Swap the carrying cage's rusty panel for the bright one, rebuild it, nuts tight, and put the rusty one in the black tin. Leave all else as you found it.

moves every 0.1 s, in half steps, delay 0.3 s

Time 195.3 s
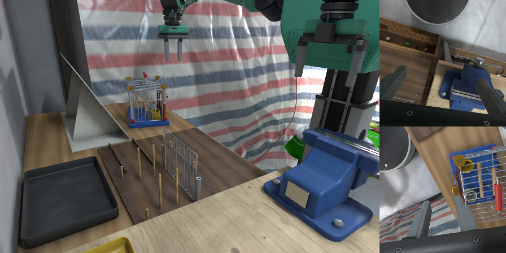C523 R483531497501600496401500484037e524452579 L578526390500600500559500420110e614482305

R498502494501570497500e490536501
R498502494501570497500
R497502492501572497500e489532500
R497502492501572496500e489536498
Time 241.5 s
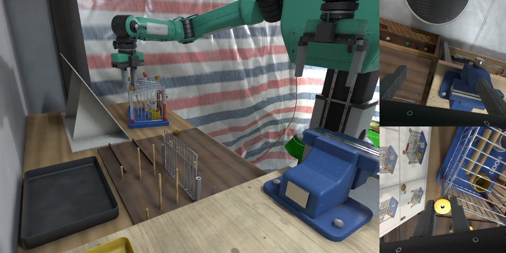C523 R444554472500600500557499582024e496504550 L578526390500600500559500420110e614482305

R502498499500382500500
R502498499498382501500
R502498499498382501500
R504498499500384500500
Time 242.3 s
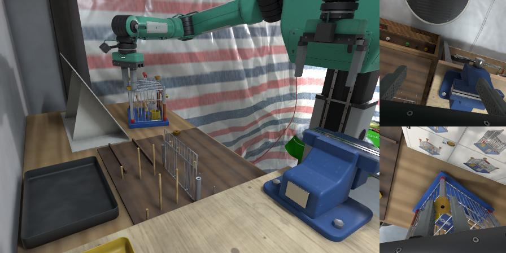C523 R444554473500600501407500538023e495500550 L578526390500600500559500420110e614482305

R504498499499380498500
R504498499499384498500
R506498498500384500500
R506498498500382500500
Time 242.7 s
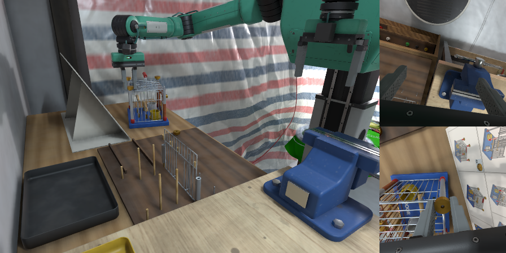C523 R444554473500600501413500451023e495499550 L578526390500600500559500420110e614482305

R504498499500382500500
R504498499499380498500
R504498499499382498500
R504498501500390500500
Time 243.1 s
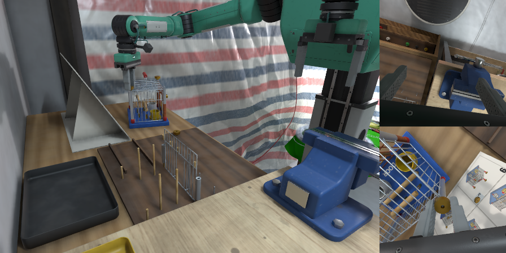C523 R444554473500600500483500402023e495498551 L578526390500600500559500420110e614482305

R504498501500430500500
hold
hold
R504498501500500500500
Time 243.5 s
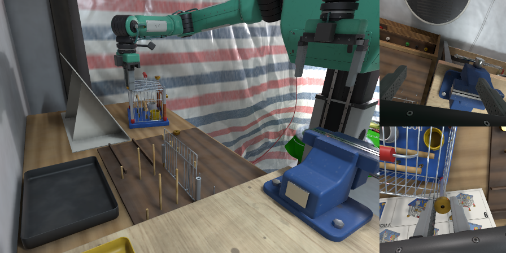C523 R444554472500600500564500423023e495497551 L578526390500600500559500420110e614482305

R504498501500508500510
R504498501500550500509
R503498501500594500500e495500493
R502498499500612500500
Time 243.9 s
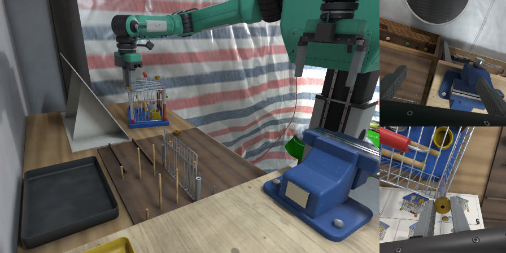C523 R444554472500600500572500431023e495497551 L578526390500600500559500420110e614482305

R502498499500620500500
R502498499500618500500
R504498499501616502500
R504496499501618502500
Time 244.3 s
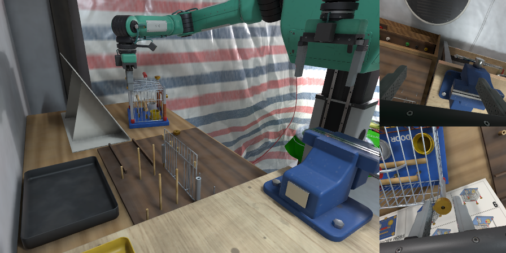C523 R444554473500600500521500402032e495497551 L578526390500600500559500420110e614482305

R502496499500616500500
R502498499500618500500
R504498499500618500500
R504496501500620500500
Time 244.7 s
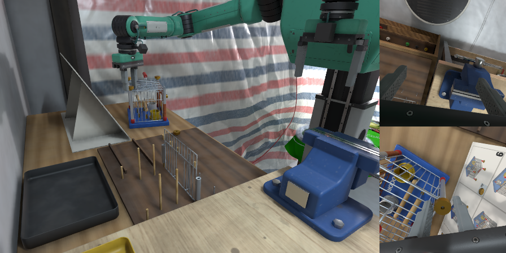C523 R444554472500600501438500422032e495498551 L578526390500600500559500420110e614482305

R503496501501618502500
R502498499501616502500
R504498499500616500500
R502496499500618500500
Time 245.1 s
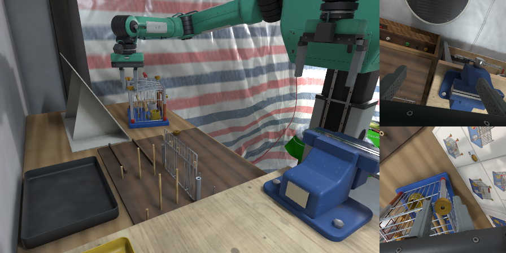C523 R444554472501600500400501501032e495500550 L578526390500600500559500420110e614482305

R503498501501620502500
R504498501501618502500
R504496499500618500500
R502498499500618500500e498504494
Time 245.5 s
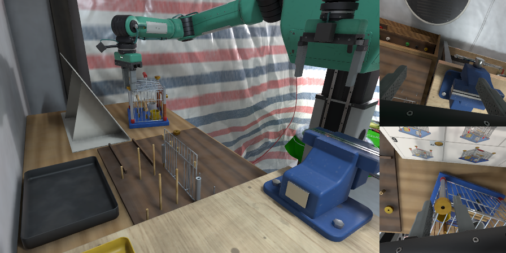C523 R444554472501600500437500578032e496501550 L578526390500600500559500420110e614482305

R502498499500618500500
R502496499500616500500
R504498499500620500500
R504498501500618500500
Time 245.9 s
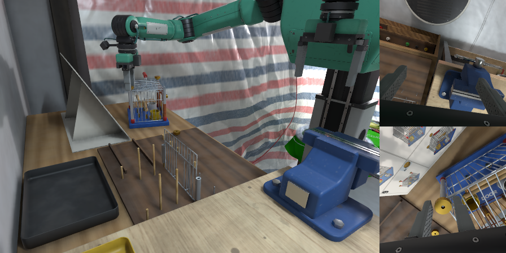C523 R444554472500600500522500597032e496503550 L578526390500600500559500420110e614482305

R504498501500618500500
R502498499502618499500
R502496499502610499500
R502496499500570500500
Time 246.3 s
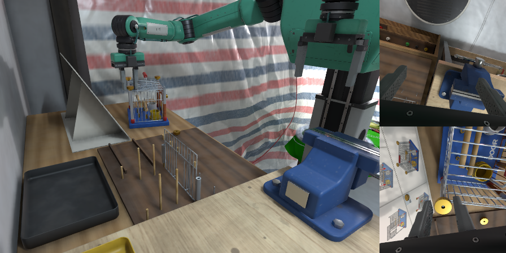C523 R444554472500600500590500544032e496504550 L578526390500600500559500420110e614482305

hold
R504498501
R504498501501500502500
hold
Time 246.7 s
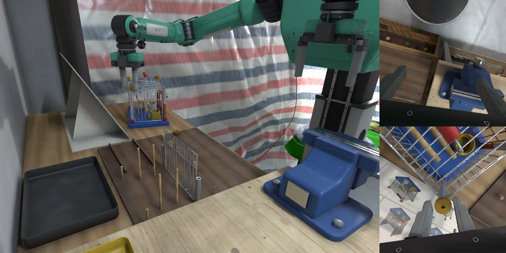C523 R444554472500600500596500472032e497506549 L578526390500600500559500420110e614482305

hold
R502498499500450500485
R502498499500400500500
R503496501500384500500
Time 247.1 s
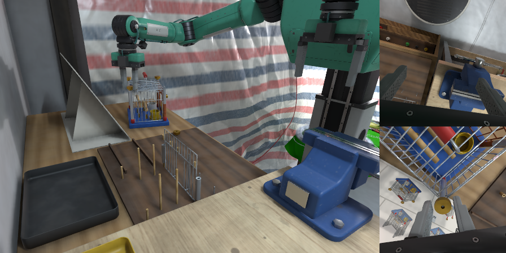C523 R444554473500600500596500471032e497506549 L578526390500600500559500420110e614482305

R503496501500382500500
R503496501500380500500
R502496499500382500490
R502496499500382500500
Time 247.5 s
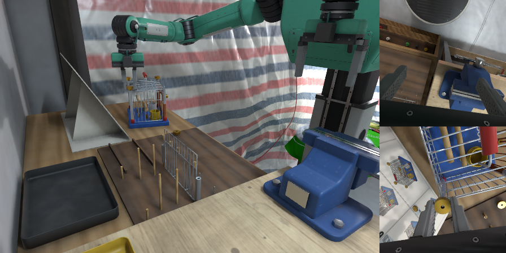C523 R444554472500600500596500528024e496505549 L578526390500600500559500420110e614482305

R502496499500382500500
R502496499500382500500
R502496499500380500500
R502496499500382500500
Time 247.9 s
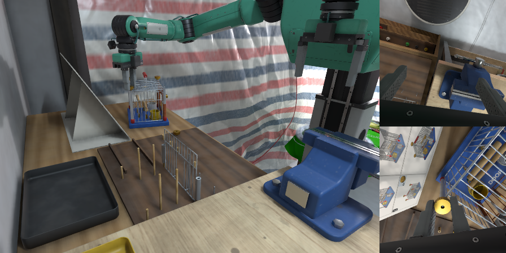C523 R444554472500600500537500593023e496503550 L578526390500600500559500420110e614482305

R502496499500382500500
R502496499500382500500
R502496499500382500500
R504498499500382500500
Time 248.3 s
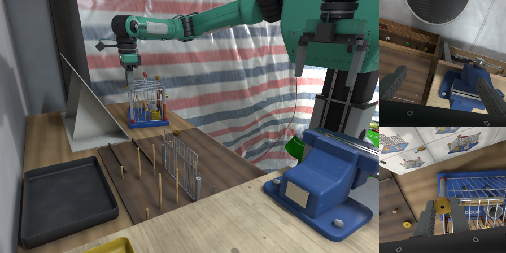C523 R444554473501600500451500587023e496501550 L578526390500600500559500420110e614482305

R504498499500380500500
R504498499500382500500
R504498499500384500500
R504498499499382498500
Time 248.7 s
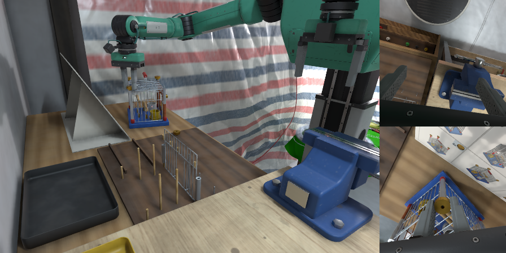C523 R444554473500600501401500516023e495500550 L578526390500600500559500420110e614482305

R504498499499382498500
R504498499500382500500
R504498499500384500500
R504498499500384500500
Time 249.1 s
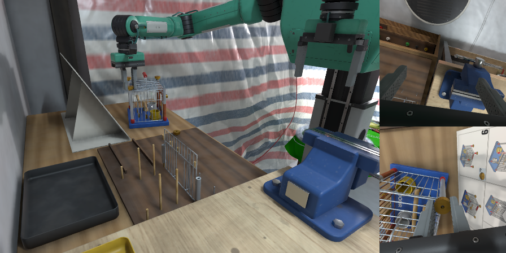C523 R444554473500600501426500433023e495499551 L578526390500600500559500420110e614482305

R504498499500380500500
R504498501500382500500
R504498501500392500500
R504498501500432500500
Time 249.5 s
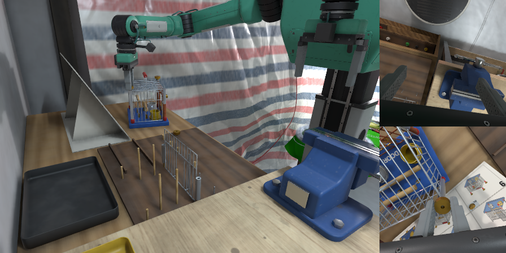C523 R444554472500600500506500400023e495498551 L578526390500600500559500420110e614482305

hold
hold
hold
R504498501500550500510
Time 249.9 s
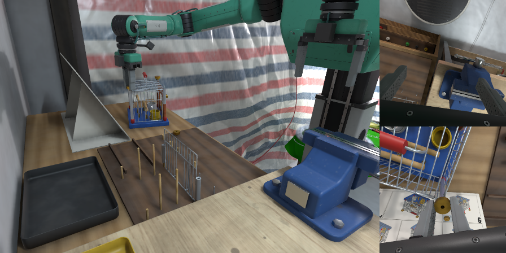C523 R444554472500600500572500430023e495497551 L578526390500600500559500420110e614482305

R504498501500600500509e496500495
R504496501500618500500
R502496499500620500500
R502496499500616500500
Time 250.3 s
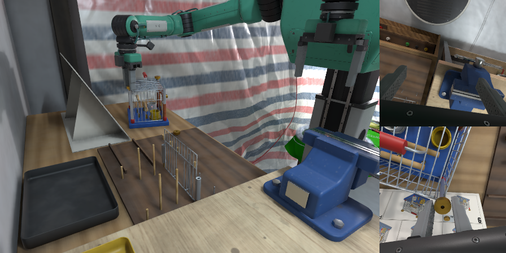C523 R444554472500600500562500421033e495497551 L578526390500600500559500420110e614482305

R502498499500616500500
R502498499500618500500
R502498499500618500500
R504496499500618500500
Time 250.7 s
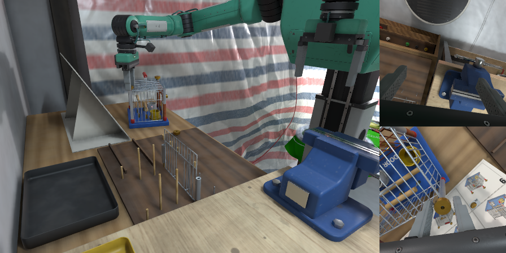C523 R444554472500600500478500402032e495497551 L578526390500600500559500420110e614482305

R504496499501616502500
R504498501501618502500
R503498501500618500500
R502496499500618500500
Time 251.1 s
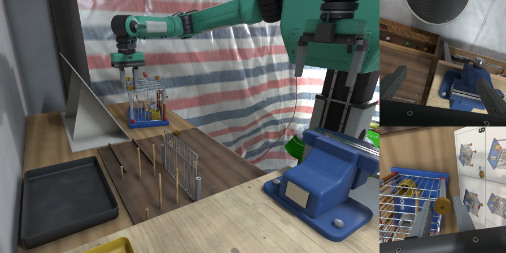C523 R444554472501600500410501456032e495499550 L578526390500600500559500420110e614482305

R502498499500620500500
R504498499501618502500
R504496501501618502500
R504498501500620500500
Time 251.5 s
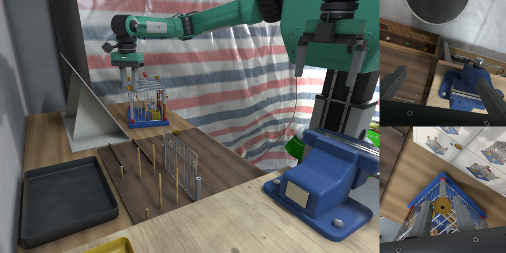C523 R444554472501600500410500543032e495500550 L578526390500600500559500420110e614482305

R502498499500620500500
R502498499500618500500
R502498499500616500500
R504498499500618500500e498504494
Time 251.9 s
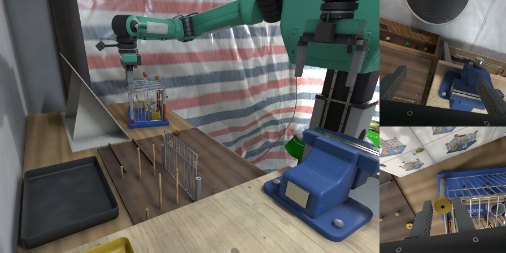C523 R444554473500600500477500597032e496502550 L578526390500600500559500420110e614482305

R504496499503620501500
R503496501503618501500
R502498499500618500500
R502498499498616501500
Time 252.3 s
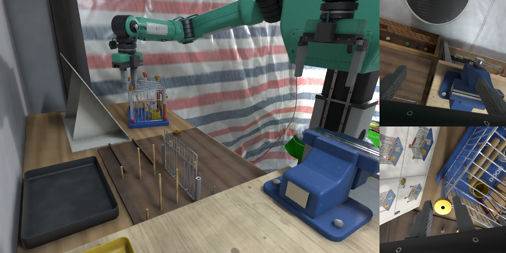C523 R444554472500600500562500578032e496504550 L578526390500600500559500420110e614482305

R504498501500610500500
R504496501500568500500
hold
R502498499500504500500
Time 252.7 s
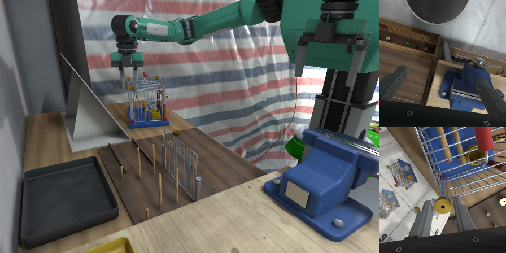C523 R444554472500600500600500501032e496505549 L578526390500600500559500420110e614482305

hold
hold
R504496501500450500485
R504496501500400500500
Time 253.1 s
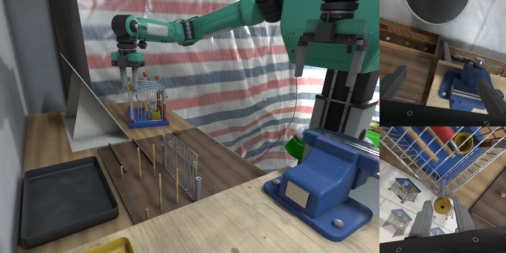C523 R444554472500600500595500470032e497506549 L578526390500600500559500420110e614482305

R502496499500382500500
R502496499500382500500
R502496499500384500500
R502496499500382500490
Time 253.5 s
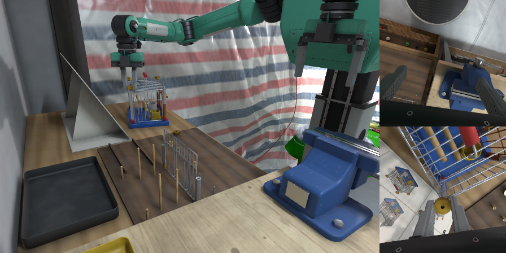C523 R444554472501600500600499507024e496505549 L578526390500600500559500420110e614482305

R502496499500382500500
R502496499500382500500
R502496499500380500500
R502496499500382500500
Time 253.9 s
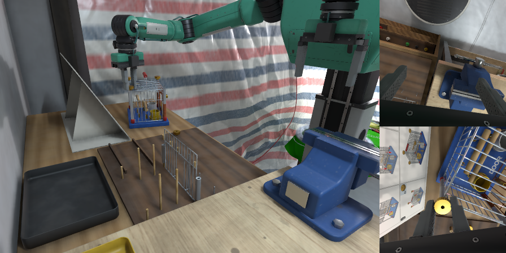C523 R444554472500600501557499582024e496503550 L578526390500600500559500420110e614482305

R502496499500380500500
R502496499500384500500
R502496499500382500500
R502496499499382498500
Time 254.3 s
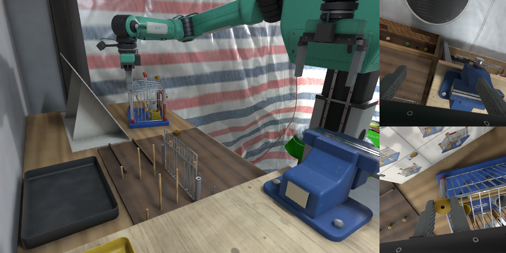C523 R444554473500600501471499596024e496502550 L578526390500600500559500420110e614482305

R502498499499380498500
R504498499499380498500
R504498499499380498500
R504498499499382498500
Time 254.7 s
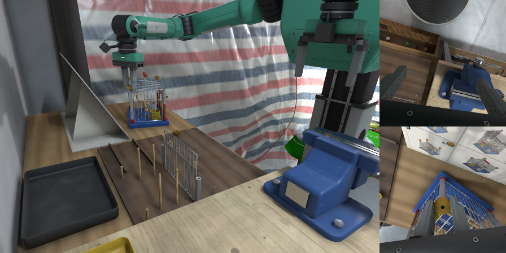C523 R444554473500600501408500538024e495500550 L578526390500600500559500420110e614482305

R504498499499384498500
R504498499500382500500
R504498499500382500500
R504498501500380500500
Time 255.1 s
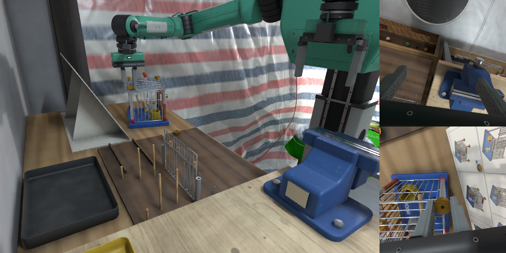C523 R444554473500600501413500451024e495499550 L578526390500600500559500420110e614482305

R504498501500380500500
R504498501502384499500
R504498501502382499500
R504498501500390500500
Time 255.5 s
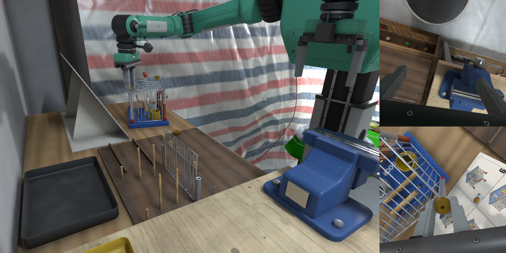C523 R444554472500600500484500401024e495498551 L578526390500600500559500420110e614482305

R504498501500430500500
hold
hold
hold
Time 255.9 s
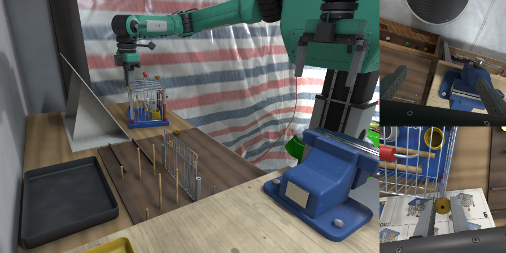C523 R444554472500600500565500424024e495497551 L578526390500600500559500420110e614482305

R504498501502550499510e495498493
R504498501502598499508
R502496499500616500500
R502496499500616500500
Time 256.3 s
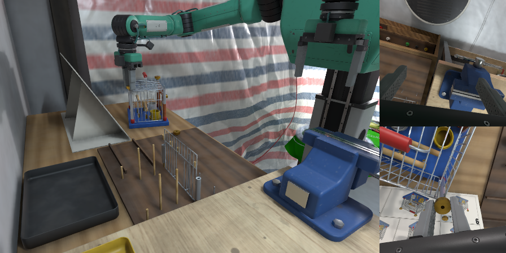C523 R444554472500600500573500432024e495497551 L578526390500600500559500420110e614482305

R502496499500618500500
R504498501500616500500
R504498499501616502500
R502498499501614502500
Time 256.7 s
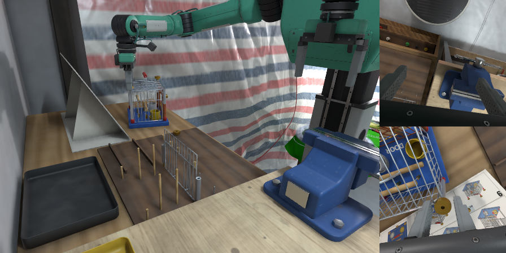C523 R444554472500600501501501400034e495497550 L578526390500600500559500420110e614482305

R502498499500616500500
R502496499500618500500
R504496499501618502500
R504498501501616502500
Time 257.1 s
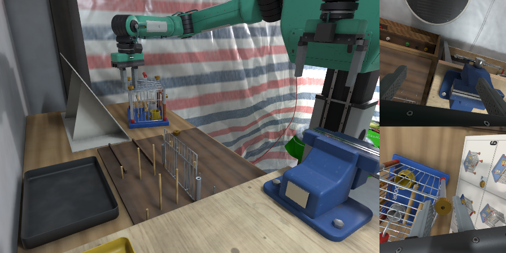C523 R444554472500600501424501435032e495498550 L578526390500600500559500420110e614482305

R504498501501618502500
R503498501500616500500
R502496499498614501500
R502498499500616500500
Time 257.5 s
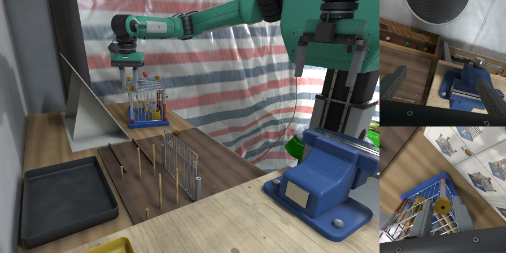C523 R444554472500600501402500519032e495500550 L578526390500600500559500420110e614482305

R504498499501616502500e498506494
R504496499501608502500
R503496501500566500500
R503498501500524500500
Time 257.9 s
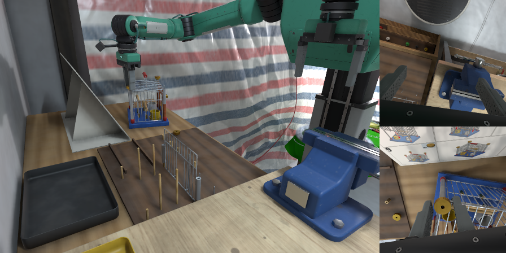C523 R444554472501600500452500587032e496502550 L578526390500600500559500420110e614482305

hold
hold
R504496499500450500485
R504496499500402500500
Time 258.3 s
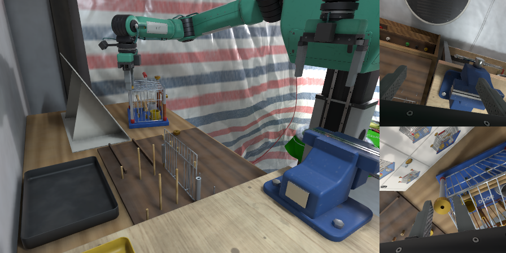C523 R444554473500600500502500600032e496502550 L578526390500600500559500420110e614482305

R502498499500386500500
R502498499500384500500
R502498499500382500500
R502498499500384500500
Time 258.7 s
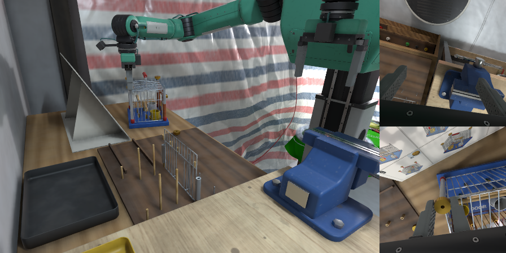C523 R444554472500600500466500594024e496501550 L578526390500600500559500420110e614482305

R504498499500384500490
R504498499500386500500
R504498499500384500500
R504498499500384500500
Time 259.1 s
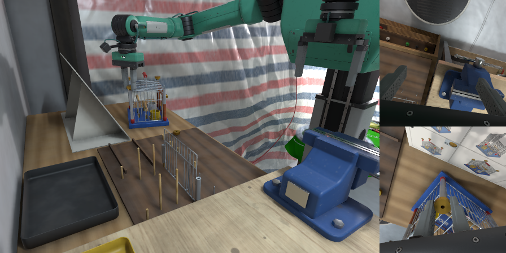C523 R444554473500600501406500533024e495500550 L578526390500600500559500420110e614482305

R504498499500384500500
R504498501500384500500
R504498501500384500500
R504498499499384498500
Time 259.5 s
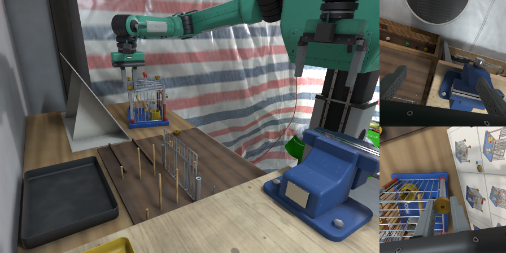C523 R444554472500600501414500449023e495499550 L578526390500600500559500420110e614482305

R504498501502386499500
R504498501500384500500
R504498501500384500500
R504498501502394499500
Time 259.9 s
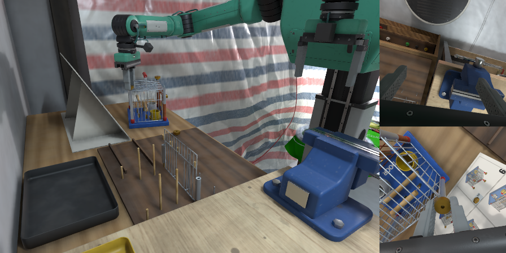C523 R444554472500600500484500401023e495498551 L578526390500600500559500420110e614482305

R504498501502432499500
R504498501500476500500
hold
hold
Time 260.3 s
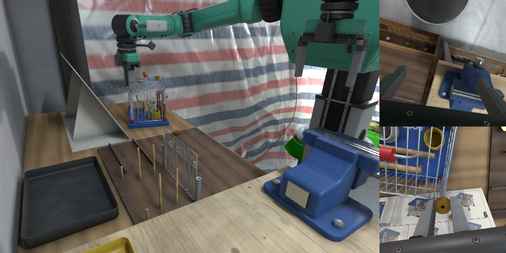C523 R444554472500600500564500423023e495497551 L578526390500600500559500420110e614482305

R504496501
R504494501
R504490501
R504490501
hold
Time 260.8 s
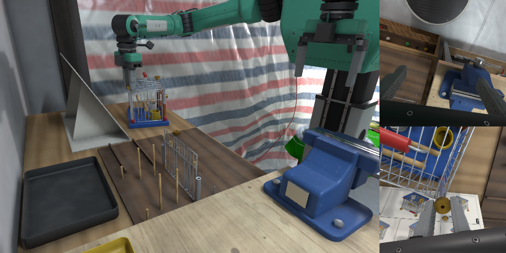C523 R444554472500600500572500431023e495497551 L578526390500600500559500420110e614482305

hold
R504474501500520500500
R506456498500540500500
R516458490500554500500e494490494
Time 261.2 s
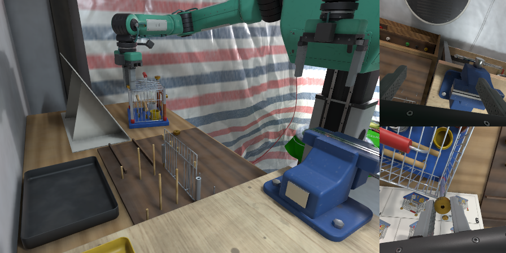C523 R444553472500600500572500431023e495497551 L578526390500600500559500420110e614482305

R529476481500566500500
R548500468500582500500
R566524458500590500500
R576540450500594500500
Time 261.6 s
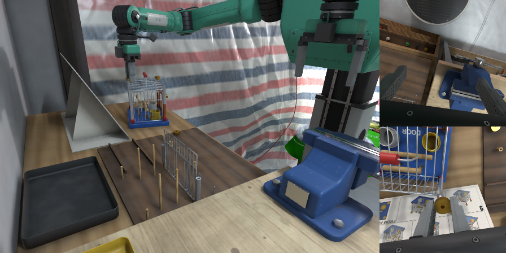C523 R446546471500600500546500411023e494495551 L578526390500600500559500420110e614482305

R581548446500596500500
R581550448500596500500
R583550447497598499500
R579552449498598501500
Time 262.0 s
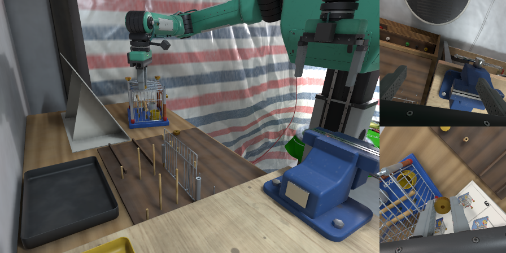C523 R460553461500600501480501402023e494498549 L578526390500600500559500420110e614482305

R578556449500600500500
R574560451500602500500
R571564454498604501500
R563568461498604501500
